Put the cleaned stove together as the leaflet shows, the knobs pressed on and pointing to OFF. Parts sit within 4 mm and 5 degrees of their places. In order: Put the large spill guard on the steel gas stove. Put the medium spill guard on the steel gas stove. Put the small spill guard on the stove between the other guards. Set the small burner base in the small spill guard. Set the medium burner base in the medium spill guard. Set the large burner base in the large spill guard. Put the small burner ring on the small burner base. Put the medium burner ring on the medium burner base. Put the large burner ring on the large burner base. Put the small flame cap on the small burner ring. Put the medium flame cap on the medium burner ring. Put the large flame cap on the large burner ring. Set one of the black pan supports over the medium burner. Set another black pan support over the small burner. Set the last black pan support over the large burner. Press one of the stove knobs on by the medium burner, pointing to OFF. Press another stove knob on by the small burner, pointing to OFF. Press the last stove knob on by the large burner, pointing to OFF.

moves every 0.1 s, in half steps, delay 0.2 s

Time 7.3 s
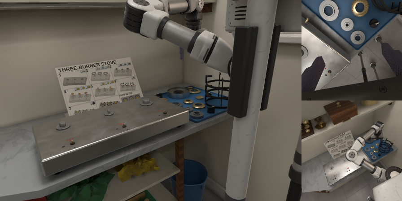C521 R551546500500600499600500499085e492496434

R544556592502498500460
R530556596502498500460
R515556599502496500462
R501554600
R491554601
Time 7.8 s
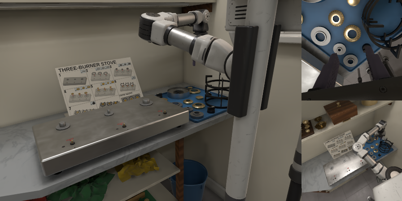C521 R561559522500600499600500501032e502506455

R485554602502498500500
R482558601
R481562597502498501500
R482568590502498501500
R483574584
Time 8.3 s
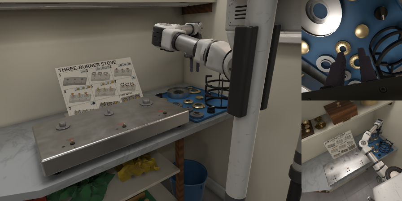C521 R558574547500600499600500503023e515516469

R485584569502498500500
R488590554
R491578531
R495556513
R497530503
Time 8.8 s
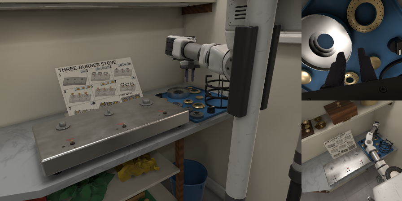C521 R556594563500600499600500504023e527528478

hold
hold
hold
R498516500
R498534499498498499500
R498544499
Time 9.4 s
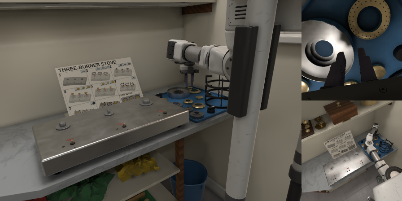C521 R555598563500600500600500504023e527530478

R500538500
R500522500
hold
R498500500
R500500500500500500478
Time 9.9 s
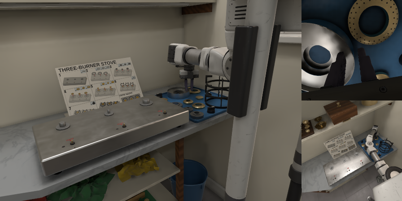C521 R555606563501600499600499505023e528534478

hold
R500500500
hold
hold
hold
R500498500
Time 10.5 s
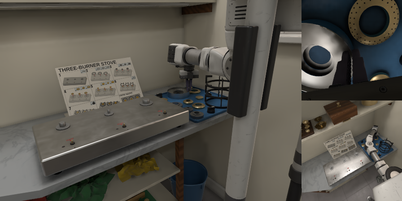C521 R555606563501600499600499505005e528534478

R500490500
R500482500
R500480500
R500482500
R500488500
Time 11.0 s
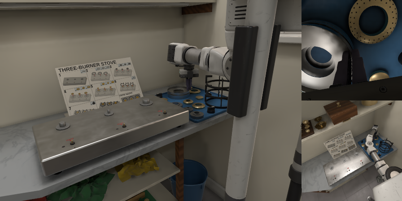C521 R555603563501600499600499505004e528533478

hold
hold
hold
R497480495
R491460486500498500500
R473444465500492500500
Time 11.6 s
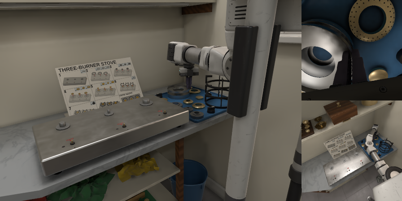C521 R555601562501600499600499505004e527532478

R456446442500488500500
R442456425500484500500
R435468416500482500500
R433476413498480500500
R431480413498480500500
